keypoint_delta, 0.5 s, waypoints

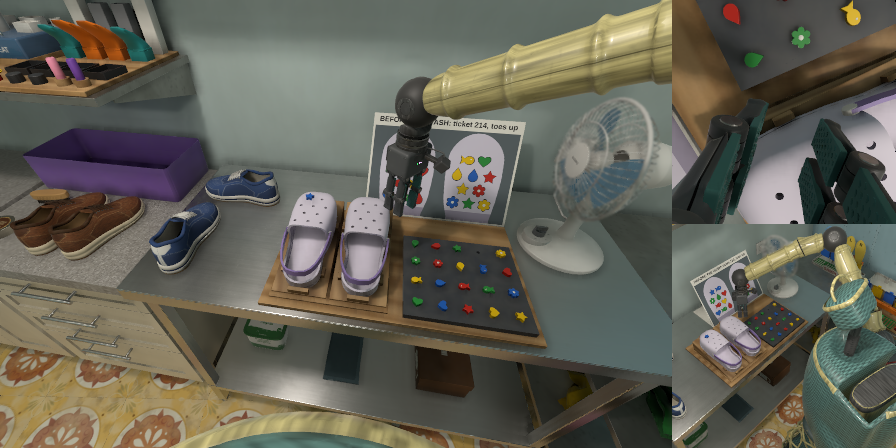R 152 435 560, 0 100 1, -77 1 -64, 35. Base. Camera 614, 0 67 74, 100 0 0

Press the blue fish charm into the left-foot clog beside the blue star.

R671560434480501512519500483 B500500500
